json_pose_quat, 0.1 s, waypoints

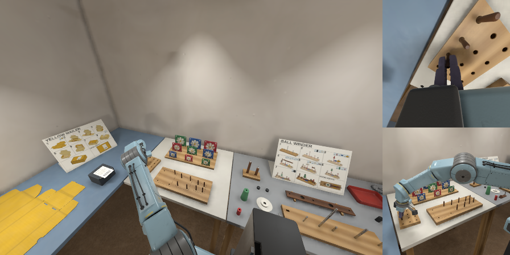R 614 -496 56, 19 -18 -97, -70 -71 0, 6. Base. Camera -29 99 817, 30 -82 -50, -94 -34 0
{"arm": {"position": [0.614, -0.496, 0.056], "rotation": [0.048, 0.917, -0.376, 0.121], "gripper": 0.006}, "base": [0.000, 0.000, 0.000]}

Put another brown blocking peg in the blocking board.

{"arm": {"position": [0.614, -0.496, 0.060], "gripper": 0.000}, "base": [0.001, 0.000, 0.000]}
